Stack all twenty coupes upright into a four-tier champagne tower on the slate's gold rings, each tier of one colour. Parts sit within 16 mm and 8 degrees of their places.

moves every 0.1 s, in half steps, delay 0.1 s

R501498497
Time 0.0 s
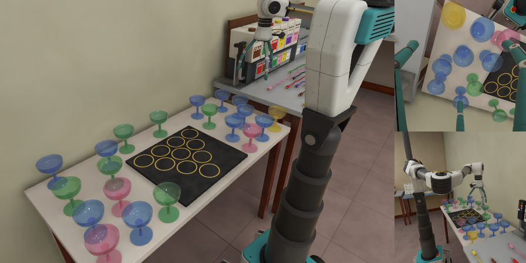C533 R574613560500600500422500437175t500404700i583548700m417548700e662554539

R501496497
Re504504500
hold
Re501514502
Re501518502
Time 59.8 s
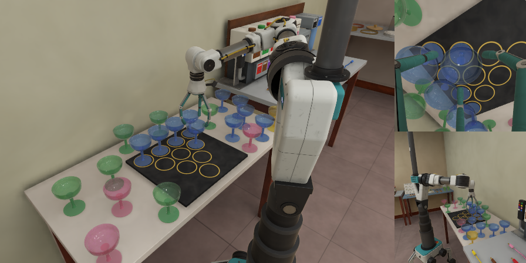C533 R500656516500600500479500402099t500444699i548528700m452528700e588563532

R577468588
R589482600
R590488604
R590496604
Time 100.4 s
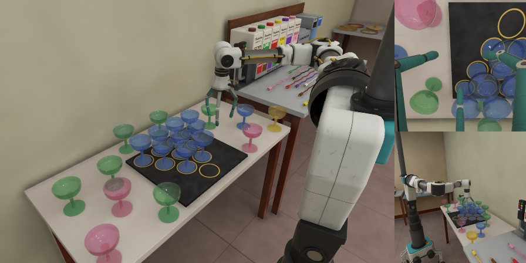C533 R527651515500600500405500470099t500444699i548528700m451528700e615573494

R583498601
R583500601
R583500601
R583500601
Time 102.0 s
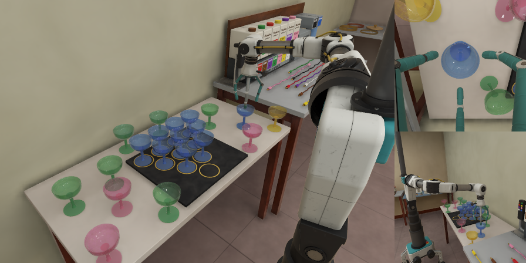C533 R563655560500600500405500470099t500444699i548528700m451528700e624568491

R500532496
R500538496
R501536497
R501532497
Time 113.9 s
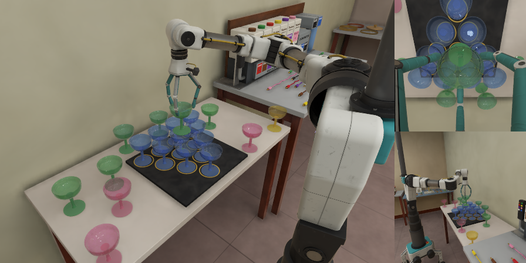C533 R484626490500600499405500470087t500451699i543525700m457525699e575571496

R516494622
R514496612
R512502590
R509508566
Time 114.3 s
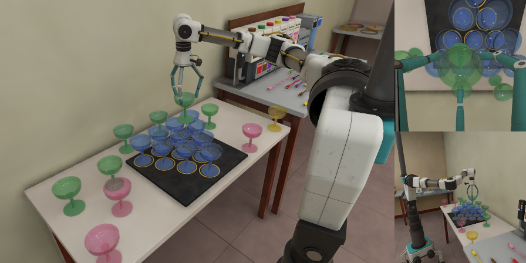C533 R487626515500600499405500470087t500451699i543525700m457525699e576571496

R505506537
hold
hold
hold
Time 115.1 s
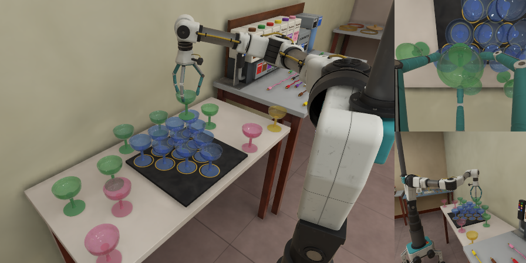C533 R488629524500600500405500470087t500451699i543525700m457525699e575572496

R502514496
hold
hold
hold
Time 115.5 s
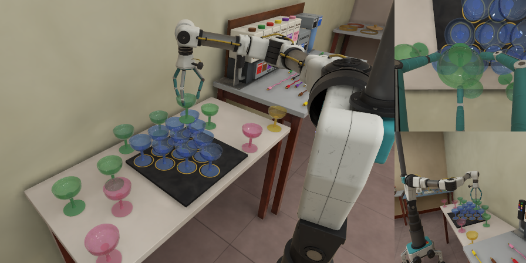C533 R488633524500600500405500470087t500451699i543525700m457525699e576572496

hold
R501498497t500502500i497499500m503498500
Rt500501500i500500501m500500501
Rt500499500i501500500m499501500
Rt500498500i501501500m499501500
R501494494t500497500i502501499m498501499
R501490494t500497500i503502500m497501500
R502474496t500495500i504502500m496502500
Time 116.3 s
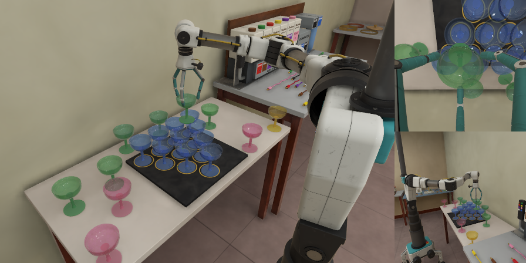C533 R488633524500600500405500470092t500448699i546526700m455526699e576572496

R504460500
R515450509t500498500i501501500m499501500
R532450520
R555464541
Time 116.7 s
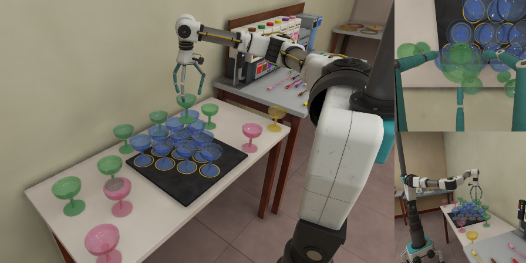C533 R490627525500600500405500470099t500444699i548528700m452528700e576571496

R574482560
R584502579
R585518588
R577534595
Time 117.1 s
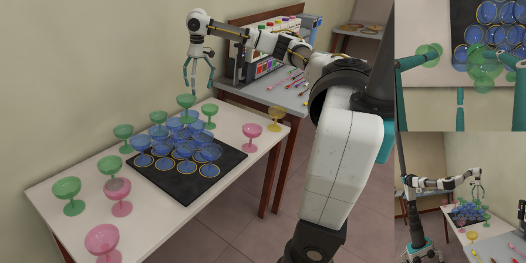C533 R502625536500600500405500470099t500444699i548528700m452528700e583569497

R568550596e514506500
R555568591
R545582583
R533594562
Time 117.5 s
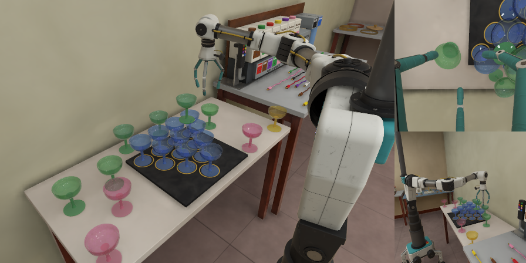C533 R513635552500600499405500470099t500444699i548528700m452528700e587570497

R522598543
R511586521
R507566507
R503538501
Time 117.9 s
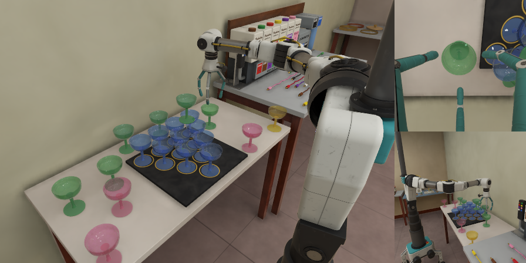C533 R517651560500600499405500470099t500444699i548528700m452528700e585575497

hold
hold
hold
hold
R502506496t500497500i502501500m498501500
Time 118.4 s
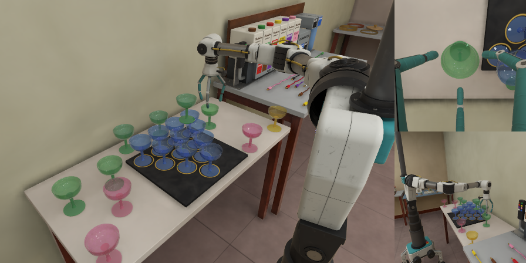C533 R517655561500600500405500470099t500444699i548528700m452528700e584577497

R502518496t500492500i507504500m493504500
R502530496
R502538496
R502538496
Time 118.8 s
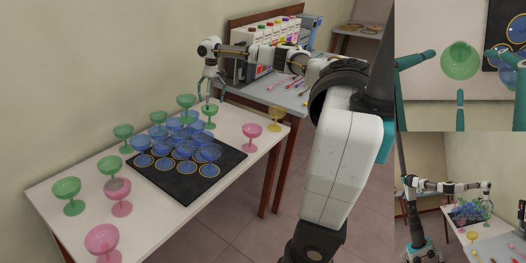C533 R517658561500600500405500470112t500437699i554531700m446531700e584578496

R501532497
R501518497
hold
R502500496
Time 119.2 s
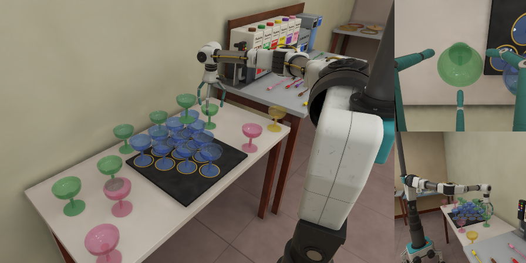C533 R517664561500600500405500470114t500436699i555532700m445532700e583581496

hold
hold
Rt500503500i498499500m502499500
R500498496t500509500i493496500m507496500
R500500496t500513500i490494500m510494500
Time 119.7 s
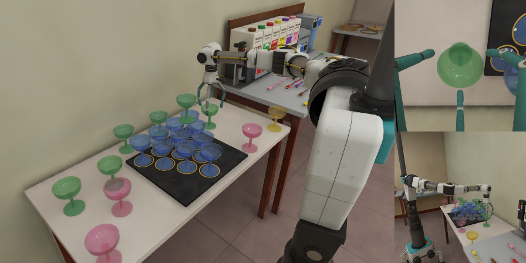C533 R517665561500600500405500470112t500438699i554531700m446531700e583581496

Rt500512500i490494500m510494500
R502498496t500510500i490494500m510494500
R502492496t500505500i496498500m504498500
R502472496t500498500i500500499m501500500
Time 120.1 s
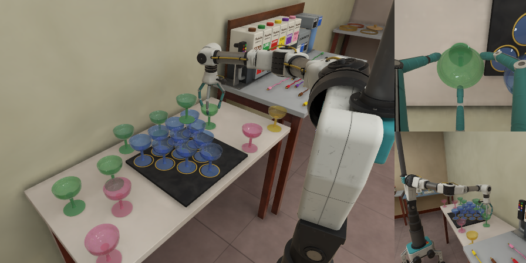C533 R517665561500600500405500470086t500452699i543525700m457525700e583581496

R502448496t500504499i495497499m506497499e495482503
R501414497t500506499i492495499m508495499e502466503
R501390494m507496499
R500370496t500506500
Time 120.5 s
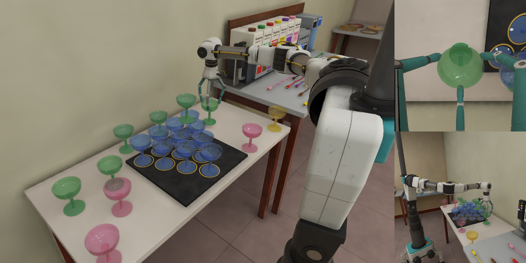C533 R517658561500600500405500470085t500452699i543525699m458524699e584578496

R501362494
R502358496m507496499
R502358496
R501360497
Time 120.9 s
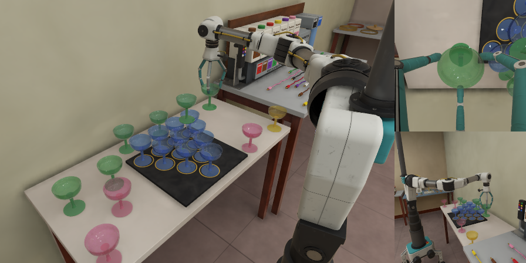C533 R517633561500600500405500470084t500452699i543525699m458525699e585571497

R500362496
R494370487e463452495
R488380477e463452495
R474402459e468464494
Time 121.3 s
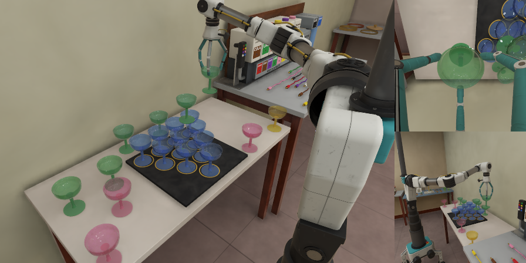C533 R516610560500600500405500470084t500452699i543525699m458525699e581563497

R457426440e471478495
R439452418e481482496
R427468404e479482497
R419478395e478478495
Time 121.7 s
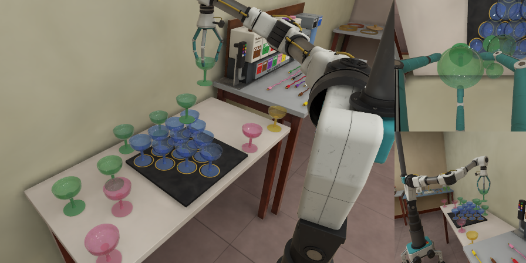C533 R508599550500600500405500470084t500452699i543525699m458525699e578558497

R416482390e472480494
R416484390
R419486391
R417484392
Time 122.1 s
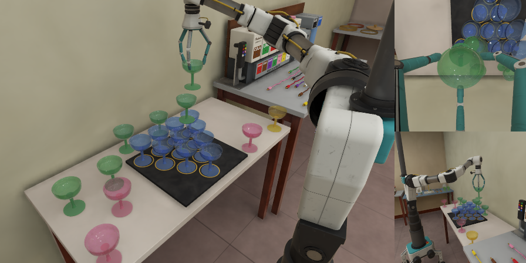C533 R493596532500600501405500470084t500452699i543525699m458525699e574555496

R418486393
R421490398
R428500406
R443524422
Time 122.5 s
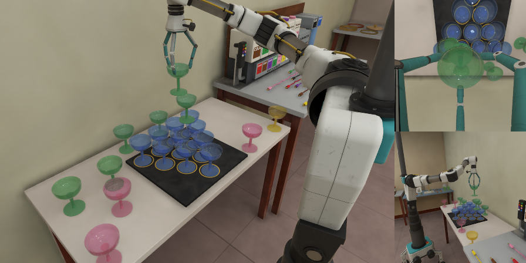C533 R479595515500600500405500470084t500452699i543525699m458525699e564554494

R458550441
R476580466e508484502
R488602481e518488505
R500612493e524504508
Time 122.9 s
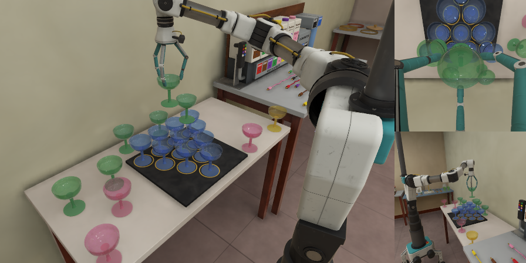C533 R471605505501600500405501470084t500452699i543525699m458525699e559556492

R504614495
R502596499
R501572497i493495500m506495500
R502538496
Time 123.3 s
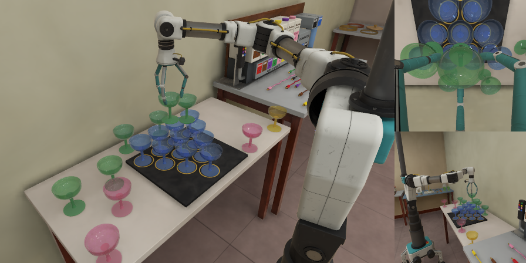C533 R471624505500600500405500470084t500452699i543525699m458525699e563558493

hold
R502500496
hold
hold
R501506497
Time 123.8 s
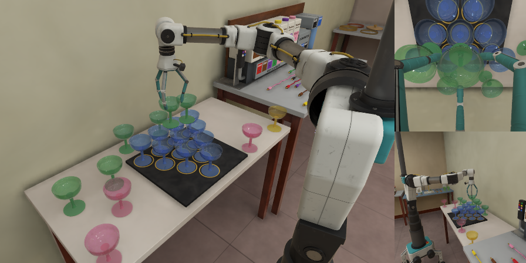C533 R471628505500600500405500470084t500452699i542525700m458524700e563561494

R501518497
R501526497
R501524497
R503514498
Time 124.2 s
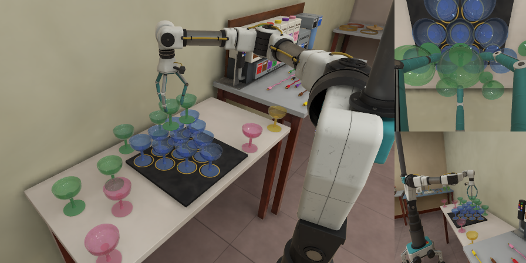C533 R471631505500600500405500470084t500452699i542525700m458524700e563562494

hold
R502498496
hold
hold
R501498497t500503500i497497500m504498500
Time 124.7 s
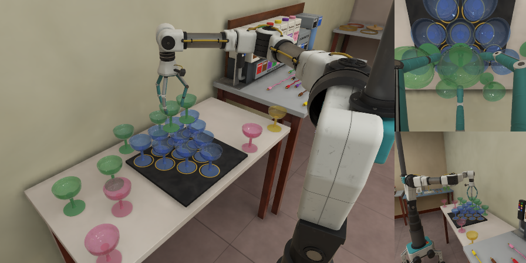C533 R472633505500600500405500470084t500452699i542525700m458524700e563563494

R501498497t500499500i500500501m500500501
Ri501501500m499500500
Rt500498500i501501500m498501500
R501494497t500498500i502501499m498501499
R501490497t500497500i502501500m497501500
R502476496t500494500i504502500m496503500
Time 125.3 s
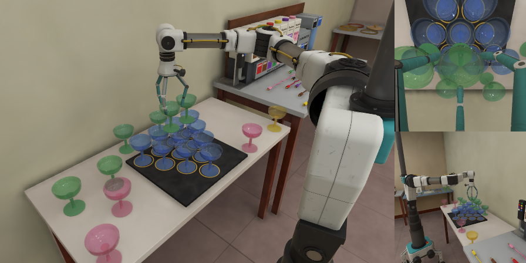C533 R471633505500600500405500470089t500450699i544526700m456525700e563563494

R500462493
R499454479
R495456463e496480498
R489470434
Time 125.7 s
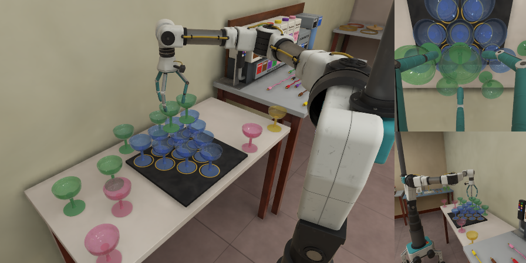C533 R471628504500600500405500470098t500444699i548528700m452528700e563562494

R484488411
R475510390
R471524383
R467534381e458514486
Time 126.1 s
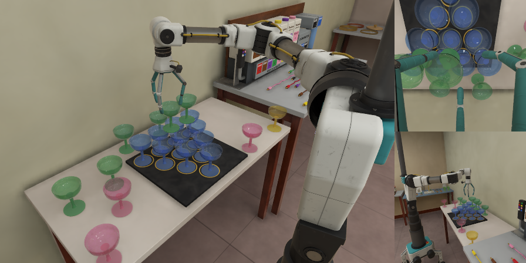C533 R469626491500600500405500470099t500444699i548528700m452528700e561560493

R465540382e453514482
R464544383e446516478
R462546384e441520474
R459548386e436524470
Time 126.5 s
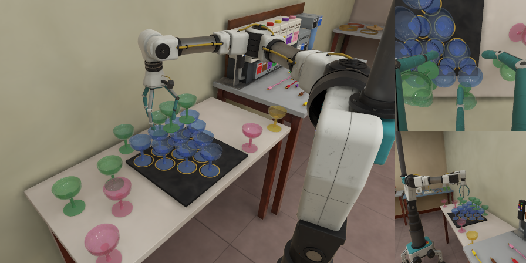C533 R462632471500600500405500470099t500444699i548528700m452528700e552562490

R455550389e436526467
R451548389
R450548392
R450546399
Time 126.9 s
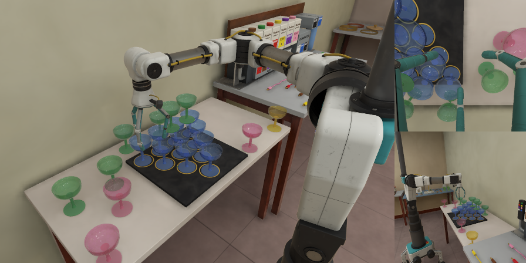C533 R454641452500600500405500470099t500444699i548528700m452528700e540566484

R452544410
R461540428
R471532447
R485520469
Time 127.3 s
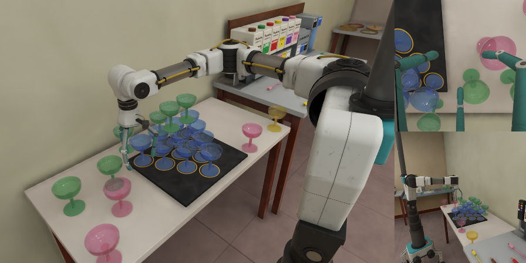C533 R447649438500600500405500470099t500444699i548528700m452528700e529571475

R494508487
hold
hold
hold
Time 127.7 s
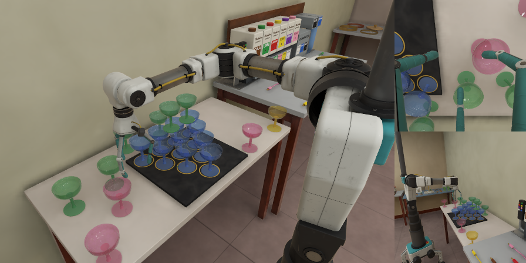C533 R444652433500600500405500470099t500444699i548528700m452528700e526573473

hold
hold
B504500500
B516500500
B533499500
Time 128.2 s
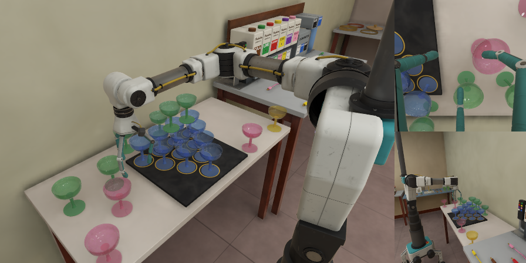C533 R444652433500600500405500470099t500444699i548528700m452528700e526573474

B546498500
B553497500
B552497501
B544497501
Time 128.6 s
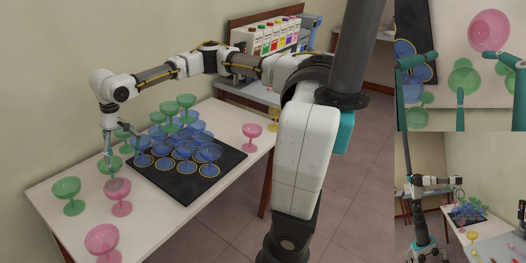C533 R428653442500600500405500470099t500444699i548528700m452528700e511573482

B529498500
hold
hold
hold
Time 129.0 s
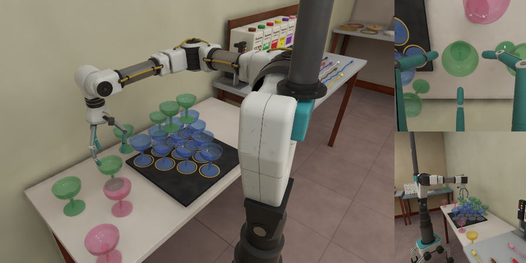C533 R417653449500600500405500470099t500444699i548528700m452528700e500573489

hold
hold
hold
hold
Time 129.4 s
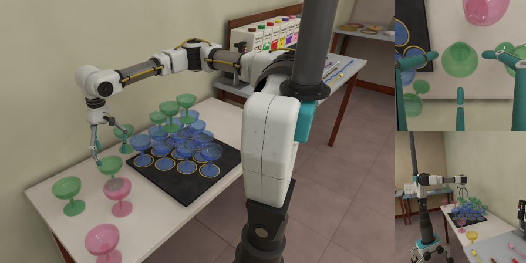C533 R417653448500600500405500470099t500444699i548528700m452528700e500573488

hold
R501500497
R500510500t500494500i506503499m494503499
R498524501t500492500i507504499m493504499
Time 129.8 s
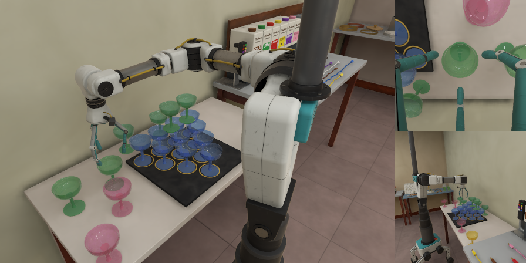C533 R418653448500600500405500470099t500444699i548528700m452528700e500573489

R497540502m494503500
R498550501i503502500
R500550500
R501542497
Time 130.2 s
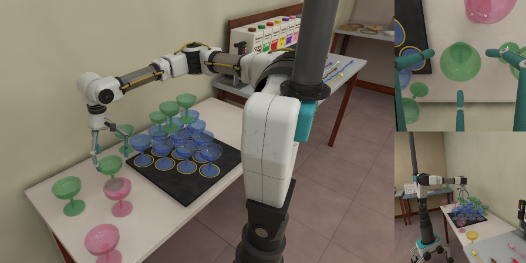C533 R417660449500600500405500470114t500436699i555532699m445532700e500576488

R501526497
R501510497
hold
hold
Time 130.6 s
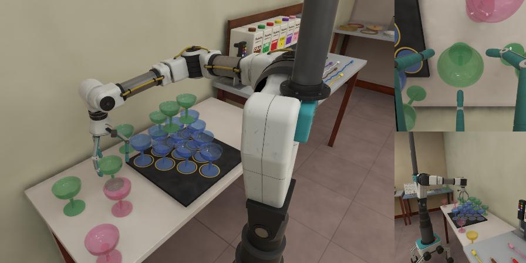C533 R417664449500600500405500470115t500436699i555532699m445532700e500579487

hold
hold
hold
R502498499
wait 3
R501500497t500503500i497498500m502499500
R501502497t500509500i492496500m507496500
Rt500512500i489494500m510494500
R501502497t500512500i489494500m510494500
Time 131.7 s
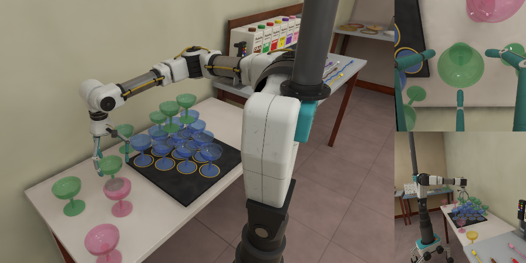C533 R417665449500600500405500470108t500440699i552530699m447530700e500580487

Rt500511500i490494500m510494500
R502494496t500504500i495497500m505497500
R502474499t500504500i494496500m505497500
R502448499m505498499
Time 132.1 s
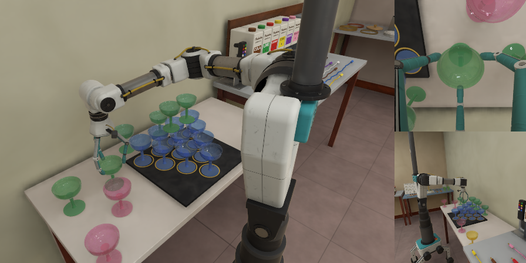C533 R417665449500600500405500470086t500451699i543526699m457524700e500580487

R504412502e506452513
R510386505m504498499
R521372518
R533372529
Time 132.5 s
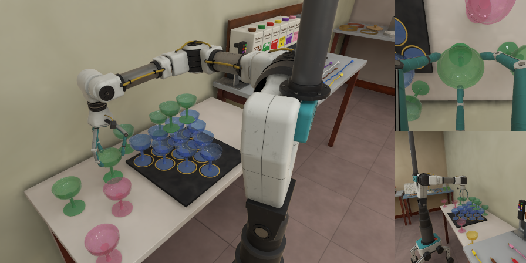C533 R418653449500600500405500470086t500451700i543525700m458524699e501573489

R548384545
R561398558
R576424575e581464553
R586444583e595474556
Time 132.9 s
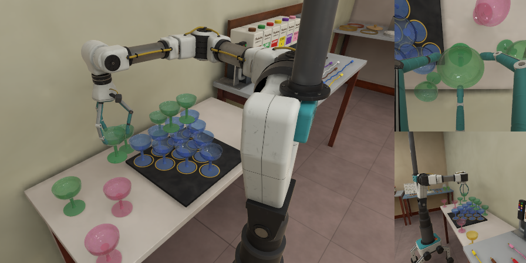C533 R425633457499600500405499470086t500451700i543525700m458524699e509564496

R594466592e606484556
R594480592
R591488591i494495499
R584496584
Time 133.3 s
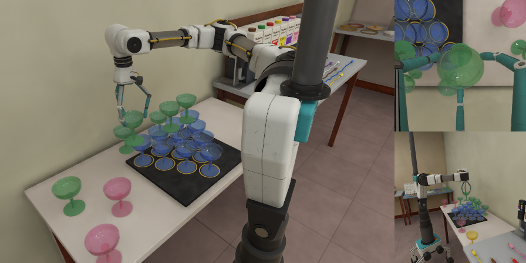C533 R440626472499600500405499470086t500451700i543525700m458524699e526561505

R570504565
R551510546
R528508525
hold
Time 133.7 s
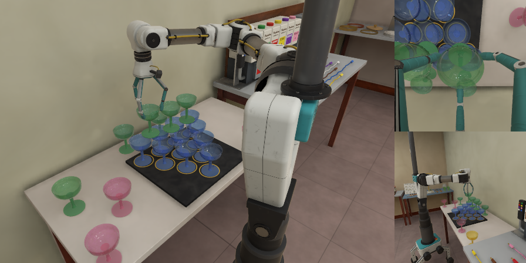C533 R453627485499600500405499470085t500451700i543525699m458524699e541562510

hold
hold
R502508496
R502520496
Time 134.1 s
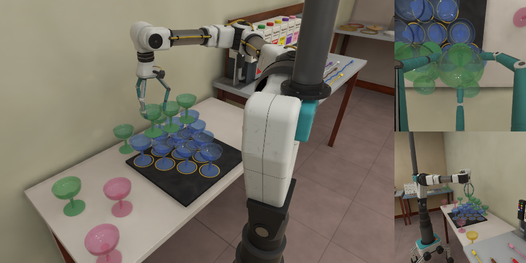C533 R454628487500600500405500470085t500451700i543525699m458524699e543562511

R502528496
R500526496
R500516496
hold
